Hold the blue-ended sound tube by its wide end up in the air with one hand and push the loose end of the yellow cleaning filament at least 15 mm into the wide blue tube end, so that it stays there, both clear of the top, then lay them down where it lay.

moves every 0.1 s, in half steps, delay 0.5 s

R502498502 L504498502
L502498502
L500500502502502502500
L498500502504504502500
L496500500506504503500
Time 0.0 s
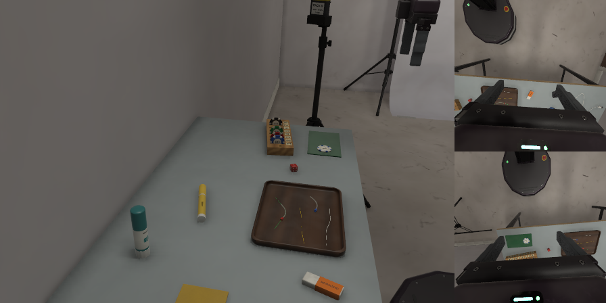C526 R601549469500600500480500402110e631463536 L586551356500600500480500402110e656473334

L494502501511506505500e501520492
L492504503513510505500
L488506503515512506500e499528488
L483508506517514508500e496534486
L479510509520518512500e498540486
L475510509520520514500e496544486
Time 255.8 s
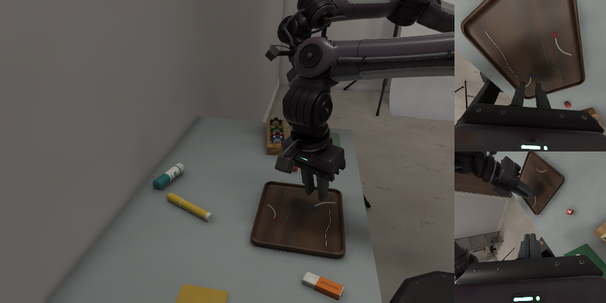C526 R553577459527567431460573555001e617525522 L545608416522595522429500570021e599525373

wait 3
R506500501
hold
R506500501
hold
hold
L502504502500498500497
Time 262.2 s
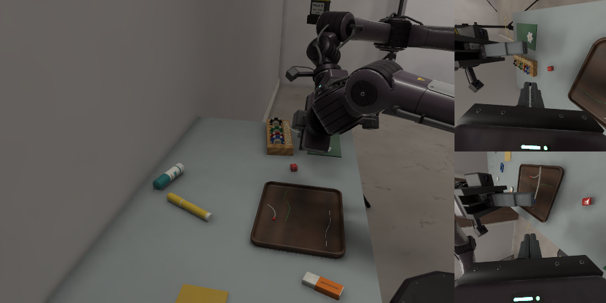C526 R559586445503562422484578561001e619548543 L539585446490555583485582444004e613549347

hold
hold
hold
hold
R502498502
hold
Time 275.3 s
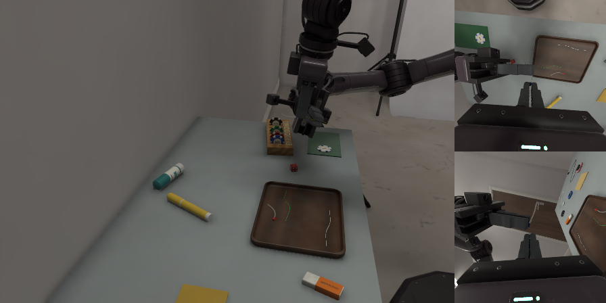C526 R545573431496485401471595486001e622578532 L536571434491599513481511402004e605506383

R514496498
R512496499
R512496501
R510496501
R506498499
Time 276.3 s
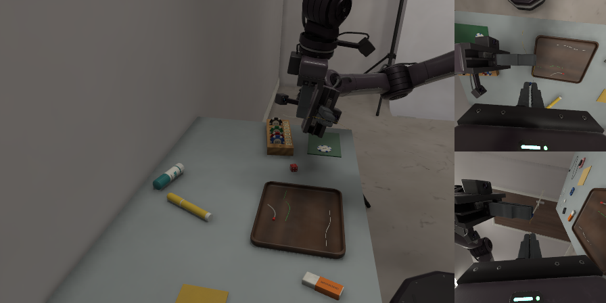C526 R549572430496485401471595486001e624581534 L536571434491599513481511402004e605506383

R506498501
R510498501
R511496505
R509496509
hold
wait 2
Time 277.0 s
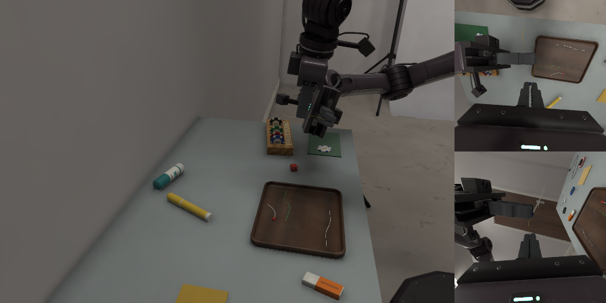C526 R550572430496485401471595486001e625582535 L536571434491599513481511402004e605506383

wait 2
R505498509 L504498500500500500509
R508500519 L504500500
R511502527 L503504494
R514502531 L504508485500504500500e503498494
R514504533508498497500e506494517 L505512475500526504500e510492487
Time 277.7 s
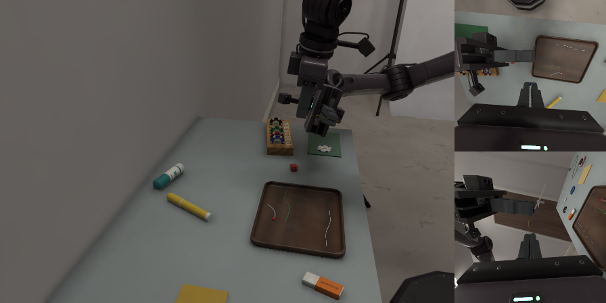C526 R551572431496485401471595486001e625582536 L536571434491599513481511402004e605506383

R514506533519496494500 L506514469501548506500e512496478
R514506533525496493500 L508518467499556506500
R516506534528496495500 L508522469499556506500
R516508534528494495500 L509524471501558508500
R516508532527494493500 L509526473503558508500
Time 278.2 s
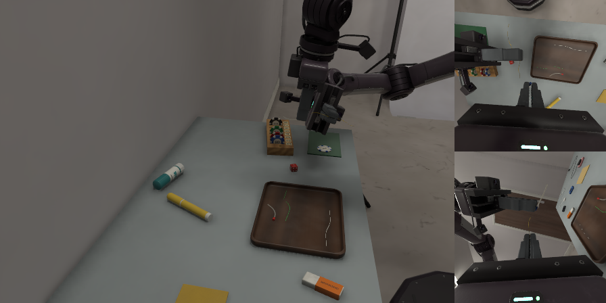C526 R553573437496486401472595487001e628583541 L536572431491599513477511403005e607505380

R516508530527494493500 L509530475503558506500
R516508532527496493500 L512534478501558506500e494522483
R516508532527496493500 L512536482503556506500e488532481
R516508532527494493500 L510538487505556505500e488528487
R518508530527494493500 L511538489505558505500e485528494
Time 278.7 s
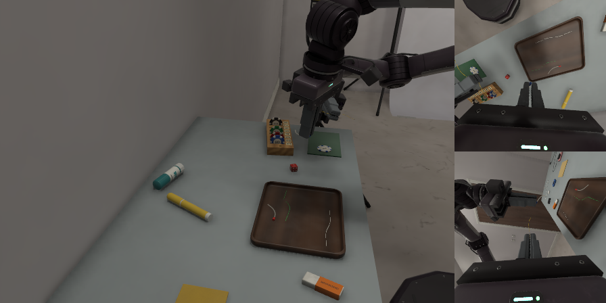C526 R557575446500510400478597510001e628572549 L538579422493598518430508430005e610506371

R518508530528494495500 L511540493505558505500e484526500
R516508530526496495500 L512540497504558503500e481528506
R514506529524496495500 L512540499506558503500
R511506523520496496500 L510542499506558503500
R510502515514498496500 L510540499506556503500e477522523
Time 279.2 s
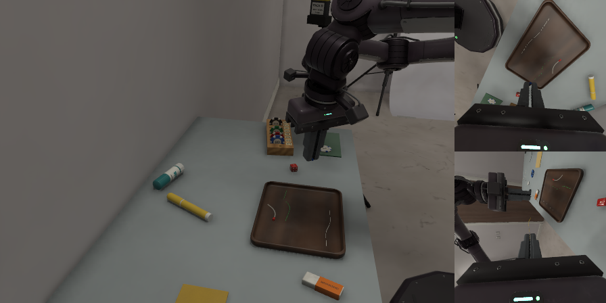C526 R560578455506535407484593534001e626560553 L540589417500597524403505477005e608513366

L510538499506554501500
L510534499504548502500
R504500502 L508526499502528502500e484520516
L506522501
L504520500
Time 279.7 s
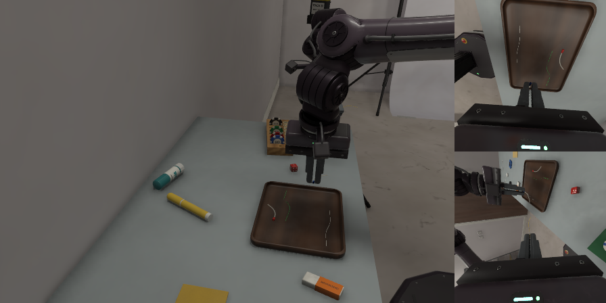C526 R563580462511554417487584552001e624550552 L542601416511596526406502533005e604519368

L504518500500500500500
L502516500
L502512502
L502508502
L504506502
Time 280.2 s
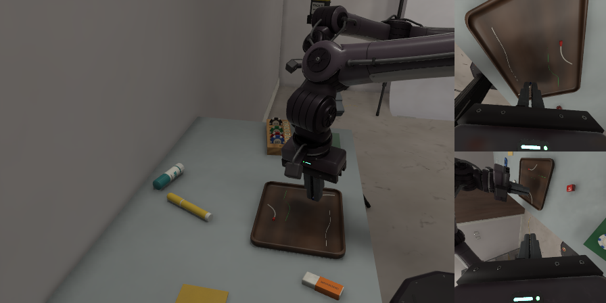C526 R564580462512555417487583554001e625550552 L543609416518595525419500558005e601523370

L504504502
L502502500
hold
hold
hold
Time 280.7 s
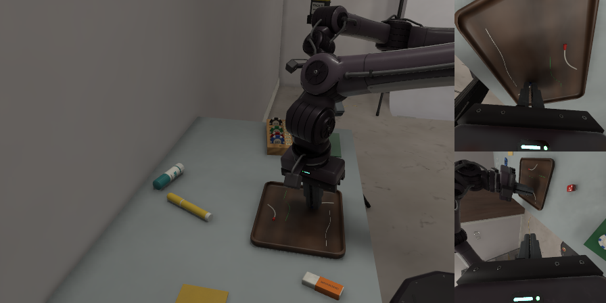C526 R564580462512555417487583554001e625550552 L543613415518595525419500558005e600525370

L504498502500500500510
hold
hold
hold
hold
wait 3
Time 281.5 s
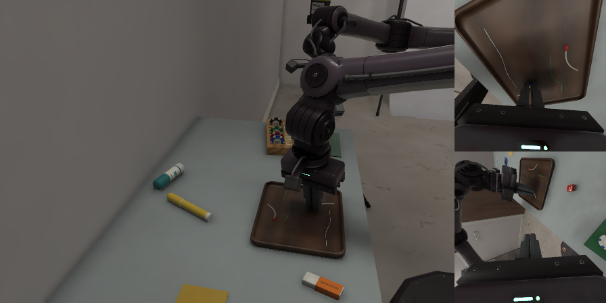C526 R564580462512555417487583554001e625550552 L544614415518595525419500558005e600525370

L502490502
L502482502
L502478502
L502478502500498500500
L500472504495484495500
L499466506491468489500
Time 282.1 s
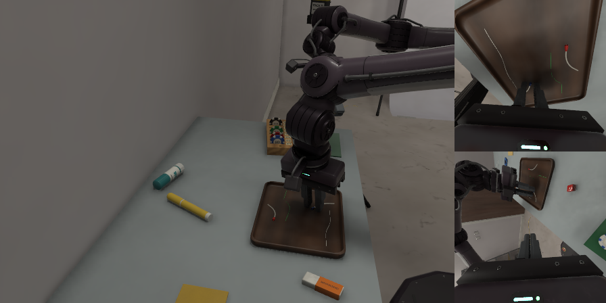C526 R564580462512555417487583554001e625550552 L543614415518595525419500558015e600525370

L498466514486454486500
L496468519484444482500e484490550
L497472523485442478500e483490560
L495474525487440477500e485490562
L495478527491440475500e487492562
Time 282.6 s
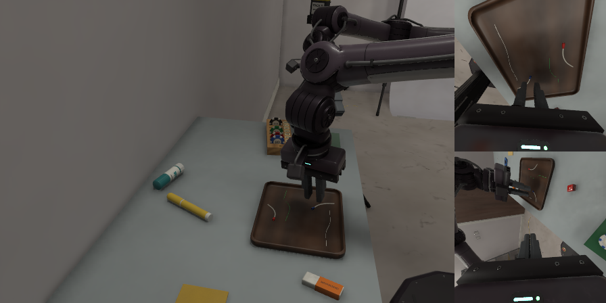C526 R564580462512555417487583554001e625550552 L543607416519595524412505547015e600522372

L495478529495440474500e489496556
L495480529497440474500e491504539
R504500498 L497484529499440476500e491512523
R502504486502502504500 L497484529503440475500e492518503
R502508469505504509500 L497484527507440475500e496520480
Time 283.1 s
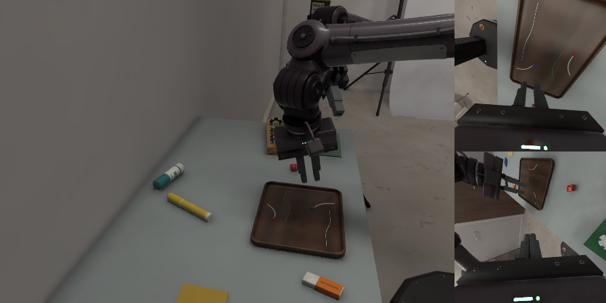C526 R564580462512555417487583554001e625550552 L541599422525594525404528492015e597519385

R503510459505506511500 L499484526511440476500e499528458
R502514453506508513500 L501486526514440478500e505536437
R502514453506508515500 L501484526516440480500e513546420
R502512453506510515500 L501482526518440482500e522558411
R500512454506510515500 L503482522518446484500
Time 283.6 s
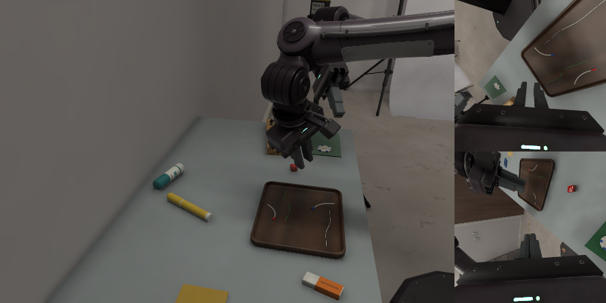C526 R563581459509557418485582555001e624551552 L538594430529586542434549444015e596521386

R497514456506508513500 L506484519515456488500
R487518461506508513500 L510488513509476495500
R478520468506508513500 L513494507504492498500
R473516479
R473510489
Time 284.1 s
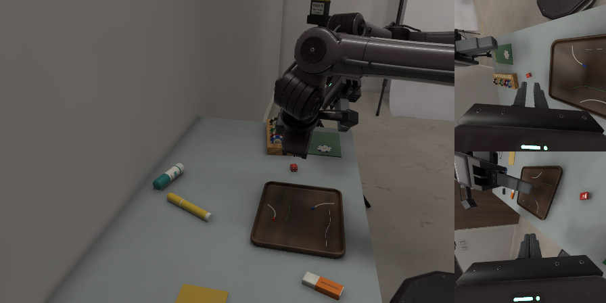C526 R563585446494562422479576562001e623555549 L538590437514574566482568428015e601534363

R479506494
R488504497 L504498502
hold
R502498500
hold
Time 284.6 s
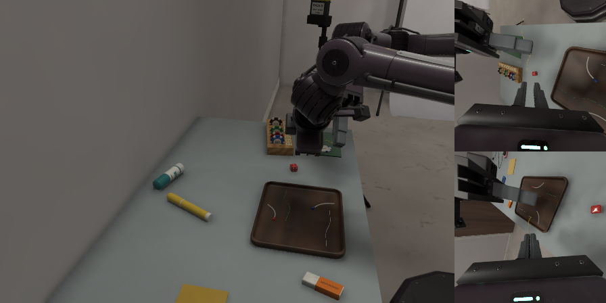C526 R557590438485564424476572565001e620556543 L539589439508571570492571430015e604538357

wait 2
L518498502500500502497
L534496500500500502496
L536496498500500500500
L528496499
L516498500
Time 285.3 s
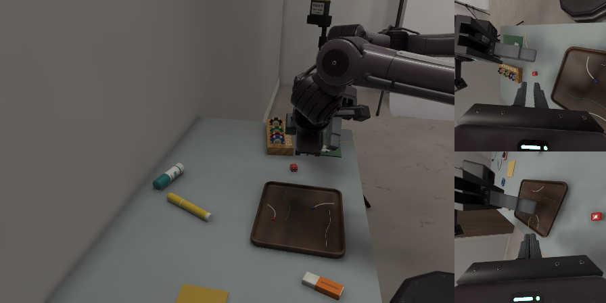C526 R555591437485564424476572565001e619556541 L540589439509571570492571430015e604538357

hold
hold
hold
L504498502
hold
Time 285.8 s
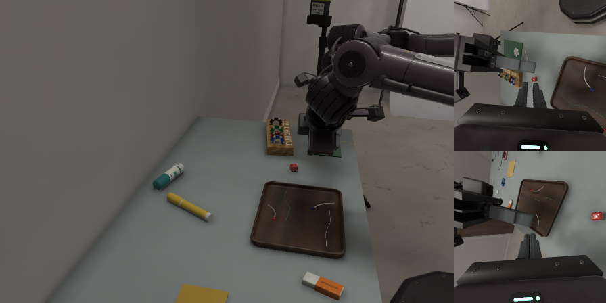C526 R555591437485564424476572565001e619556541 L546589438508571570492571430011e609540352

L502498502500500500497
hold
hold
L504498502500500500497
hold
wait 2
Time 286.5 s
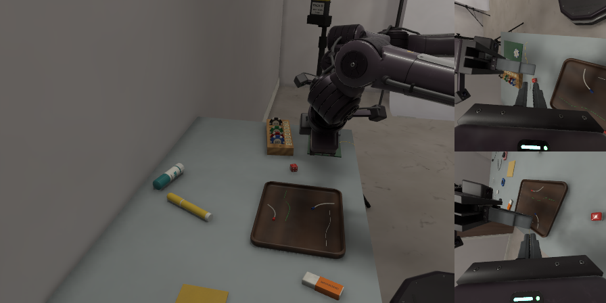C526 R555591437485564424476572565001e619556541 L546589438508571570492571430007e608540352

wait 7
L502498502498500500516
hold
hold
hold
hold
hold
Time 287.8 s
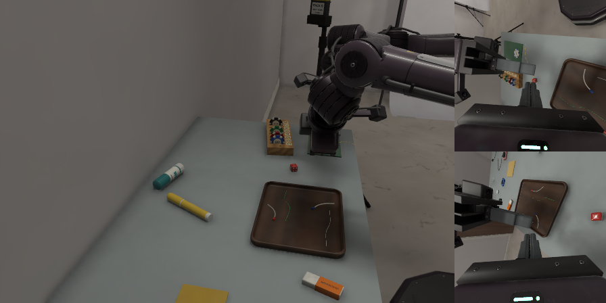C526 R555591437485564425476572565001e619556541 L546589438508571570492571430000e608540352

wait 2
L486500504
L472500503
L470500504
L478500505
L490498503
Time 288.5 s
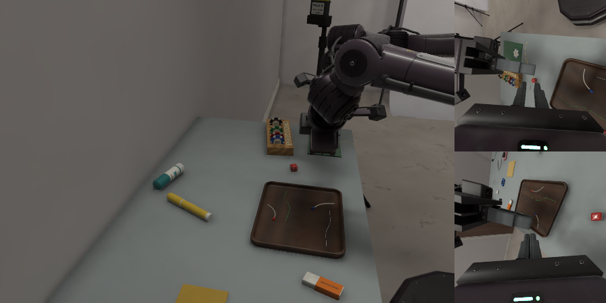C526 R555591437485564424476572565001e619556541 L546589438508571570492570429016e608540352

R504498502
hold
hold
hold
L506500501500504500500
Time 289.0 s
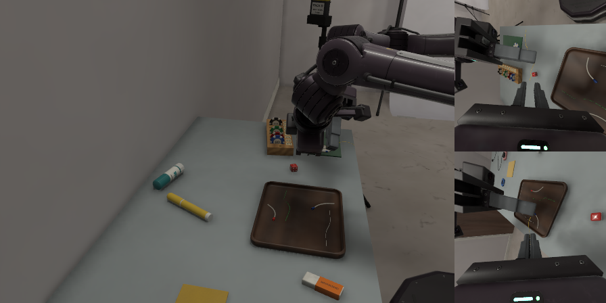C526 R555591437485564424476572565001e619556541 L540589439509571570492570429016e604538357

L512500501500510500500
L516498502500514502500
L518498502498514502500
L518498500498514500500
L516496500500514500500
L514498502500512500500
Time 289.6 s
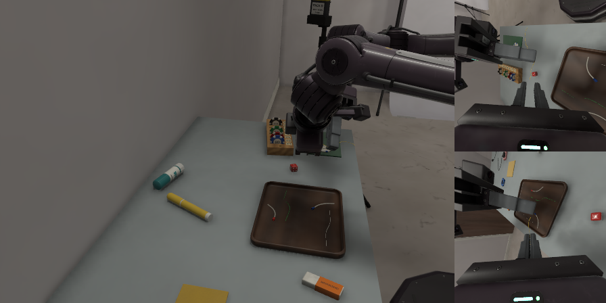C526 R555591437485564424476572565001e619556541 L540589439510571570491570430016e604538358

L512498503498508500500
hold
hold
hold
L504500502500500500496
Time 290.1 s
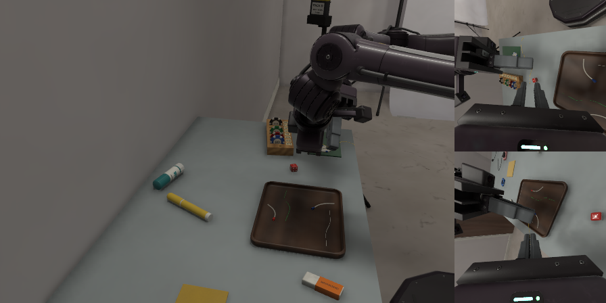C526 R555591437485564424476572565001e619556541 L544589439520571567480570432016e602536361

hold
L502498502
hold
hold
L504498502500500500497
hold
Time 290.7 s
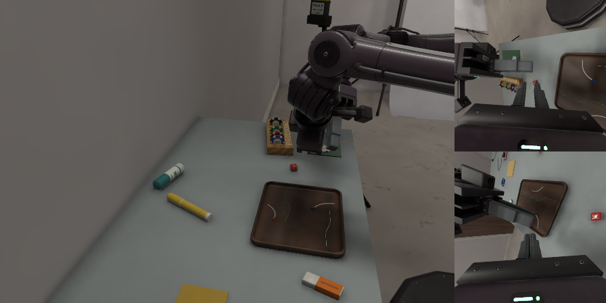C526 R555591437485564424476572565001e619556541 L545589439520572567479570431016e602535361

L504498502500500500497
hold
hold
hold
hold
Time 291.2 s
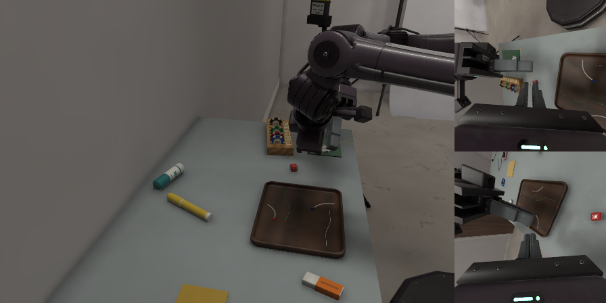C526 R555591437485564424476572565001e619556541 L545589439521572567479570431008e602535361

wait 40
R502500500500504504500 L502498502500494496500
R502500500501510506500 L502498502501486494500
R502498500499512506500 L504500502501484492500
R502498500499510506500 L504498502501484492500
R502500500499510506500 L502496504501482492500
R502500500499512506500 L504498502501480490500
R502500500499514506500 L504500502501480490500
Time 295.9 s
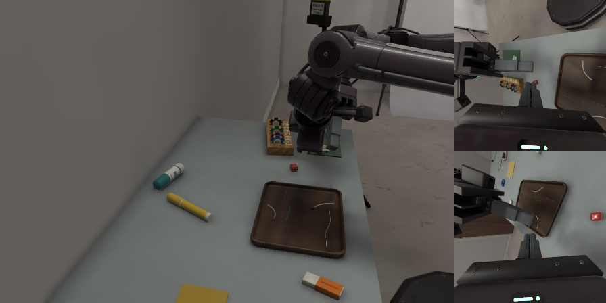C526 R555591437482564425477571566001e620557542 L545589439520571567483570431001e603536360

R502498498499514508500 L504498502501480490500
R502500500499514508500 L506498501501480490500
R502500500499514506500 L504498502503480490500
R502500500501512506500 L504498502503482490500
R500500498499512508500 L504498502501482490500
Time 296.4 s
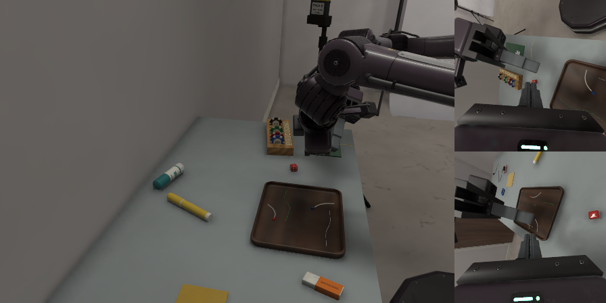C526 R555591436469562427481571568001e621560545 L545589439513569571503572430001e606541355

R500500500499512508500 L504498502501482492500
R502498500499512506500 L504498502501482492500
R502498500499512506500 L504498500501482492500
R502498500499512506500 L504498500501484492500
R500498500500510504500 L504498502501486492500
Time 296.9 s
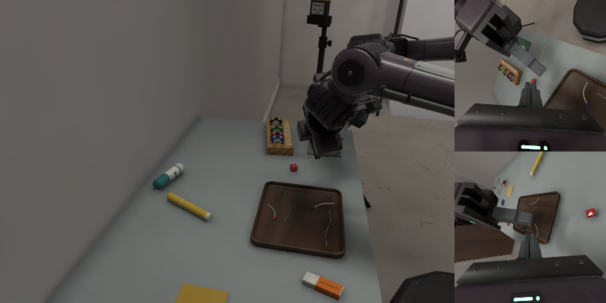C526 R554591436457559432484570570001e623562547 L546589439507567574522571433001e609544351

R500500500500508504500 L502498502499488494500
R502500500498506504500 L504500502500490496500
R502500502498506504500 L504500502502492496500e503496496
hold
L502496500500498500500
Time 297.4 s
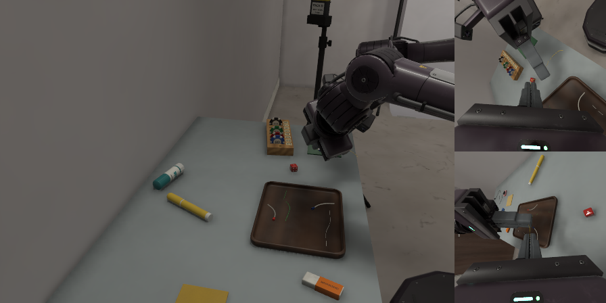C526 R554592435446556437488569571001e623564547 L546589439501566575538569439001e612547347

hold
L502498502
hold
hold
R504498502500498498500 L502498502500504502500
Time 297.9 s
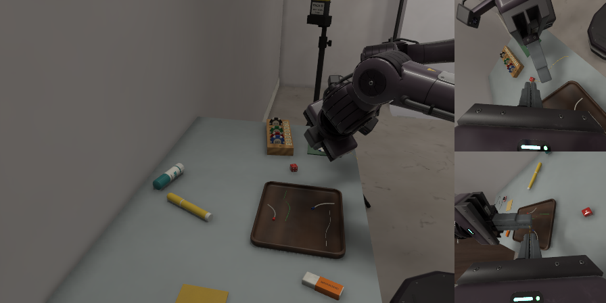C526 R554592435442554439490569571001e623565547 L546589439498566575545568442001e614546346

R504498502500494496500 L502498502498510504500
R502496502502492496500 L502498502499510506500
R502498504502492498500 L502498504499510506500
R504498502500492496500 L502498502499514506500
R504498503499490494500 L502498502499516508500
R502496504501488494500 L500498502499516510500
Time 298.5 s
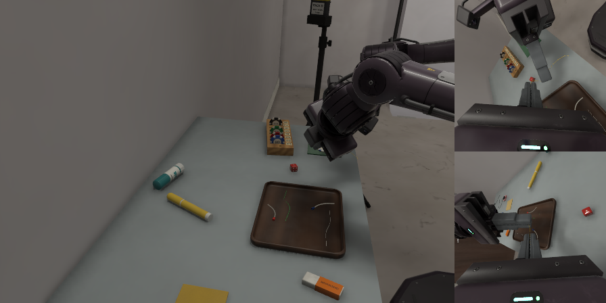C526 R554592435444555438489570571001e623565547 L546589439499566575542568440001e613546347

R502496504501488494500 L500498502499516510500
R504496502501488494500 L502498502499518508500
R504498503499488494500 L502498502499520510500
R504498503499486494500 L500498502499520510500
R502498504501486494500 L500498502497520510500
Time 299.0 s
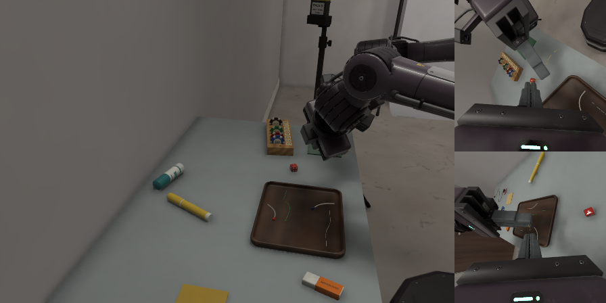C526 R554592435452558434486569571001e623563547 L546589439504567574529571435001e611545349

R502496502501488494500 L502498502497520510500
R504496503501488492500 L502498500499520510500
R504496503501486494500 L502498502499520510500
R502498504501486494500 L500498502499518512500
R502498504499488494500 L502500502499518510500
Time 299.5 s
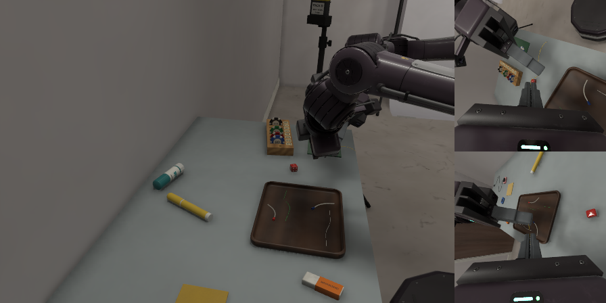C526 R555591436465561429482570569001e622561546 L545589439511568572510572431001e607542354

R504496503499490494500 L502498500497516508500
R504496503501490494500 L504498502497516508500
R502498504502490496500 L504498502499516508500
R502498502500494498500
hold
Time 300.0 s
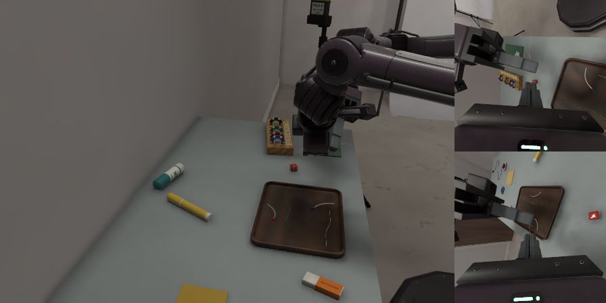C526 R555591436478563426478571567001e620558543 L545589439517570569489571431001e604538358

hold
L504500502500500500517
hold
hold
hold
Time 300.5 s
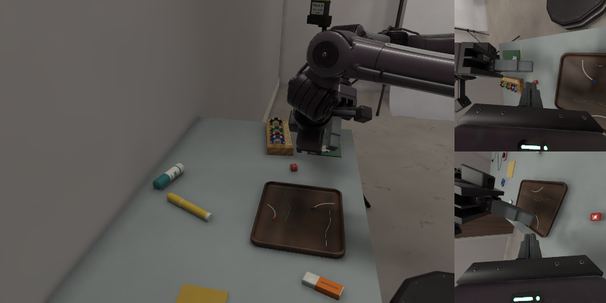C526 R555591437485564425476572566001e619556541 L545589439521572567479570432001e602536362

hold
hold
hold
hold
L496498500500494500500
L490500499500488500500
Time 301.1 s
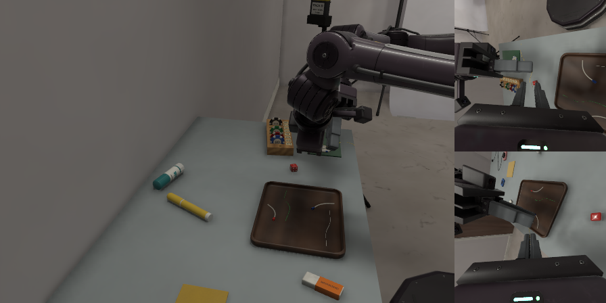C526 R555591437485564425476571566001e619556541 L545589439521571567479570432018e602536362

L484502500500482500500
L480502498502480500500
L484500498502482500500
L492500499500488500500
L496498500500494502500
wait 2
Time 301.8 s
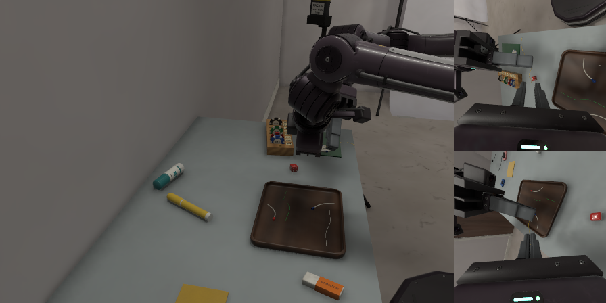C526 R555591437485564425476571566001e619556541 L541590438513571569488570430018e603539359

L506500501505494495500
L506502501513486490500
L508502499516482486500
L510500499520478483500
L510500501522476483500e530530466
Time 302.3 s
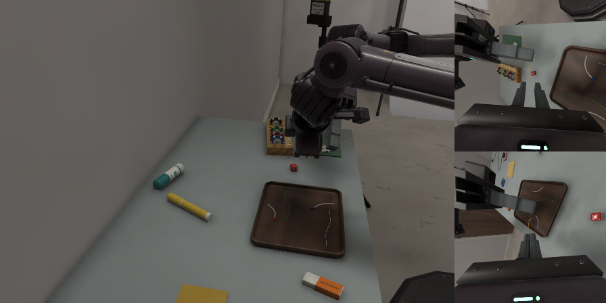C526 R555591437485564425476572566001e619556541 L539590438508571570492571430018e604540357

L508500501522476483500
L510498503524476483500
L510498501524476481500
L508496499522476481500
L508496501520478483500
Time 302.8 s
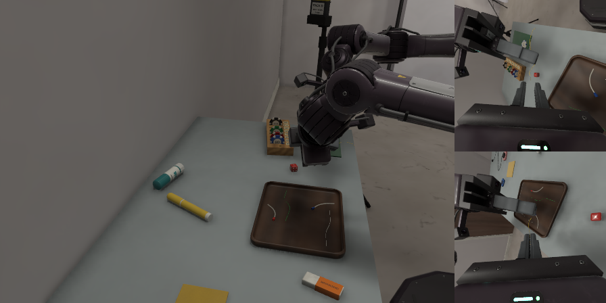C526 R555591437485564425476571566001e619556541 L541591438503558582514581443018e610548349

L510496503515486490500
L510496503508492497500
L508496501
L508496501500500500500
L508496503
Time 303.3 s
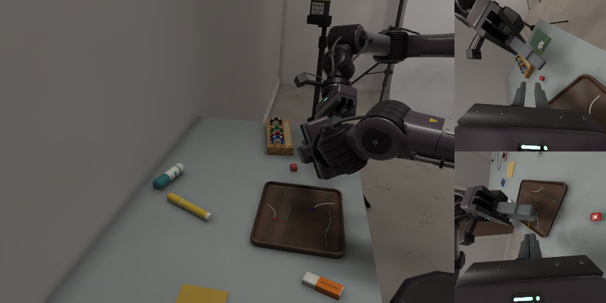C526 R555591437485564425476572566001e619556541 L543590438492540591539586466018e621556341

L508496503
L506496501
L506496501
hold
hold
